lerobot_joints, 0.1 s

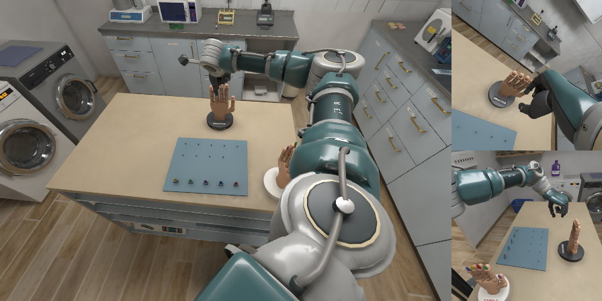R joints 86 72 -92 87 50 -71 77, 577 -514 271, 3 -5 -100, 59 -80 5, 13, tips 15 27 124, 15 66 125, 6 44 74, -10 40 66, -21 39 60. Torso joints 886. Base. Camera 104 -61 719, 41 -44 -80, -73 -68 0
{"j1.pos": 86.0, "j2.pos": 72.5, "j3.pos": -92.2, "j4.pos": 86.7, "j5.pos": 49.7, "j6.pos": -71.5, "j7.pos": 76.7, "grip.pos": 13, "thumb_x.pos": 15.0, "thumb_y.pos": 27.1, "thumb_z.pos": 124.5, "index_x.pos": 15.2, "index_y.pos": 66.0, "index_z.pos": 124.9, "middle_x.pos": 6.4, "middle_y.pos": 43.7, "middle_z.pos": 74.4, "ring_x.pos": -9.7, "ring_y.pos": 40.2, "ring_z.pos": 66.2, "little_x.pos": -21.3, "little_y.pos": 39.3, "little_z.pos": 59.8, "t1.pos": 885.7, "forward.pos": 0.0, "left.pos": 0.0, "turn_left.pos": 0.0}

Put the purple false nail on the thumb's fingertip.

{"j1.pos": 82.1, "j2.pos": 74.6, "j3.pos": -93.1, "j4.pos": 98.8, "j5.pos": 45.4, "j6.pos": -75.1, "j7.pos": 87.7, "grip.pos": 13, "thumb_x.pos": 15.3, "thumb_y.pos": 27.0, "thumb_z.pos": 123.8, "index_x.pos": 15.0, "index_y.pos": 66.4, "index_z.pos": 125.0, "middle_x.pos": 6.3, "middle_y.pos": 43.2, "middle_z.pos": 74.3, "ring_x.pos": -9.8, "ring_y.pos": 40.2, "ring_z.pos": 66.3, "little_x.pos": -21.1, "little_y.pos": 39.3, "little_z.pos": 59.8, "t1.pos": 885.7, "forward.pos": 0.0, "left.pos": -0.1, "turn_left.pos": 0.0}
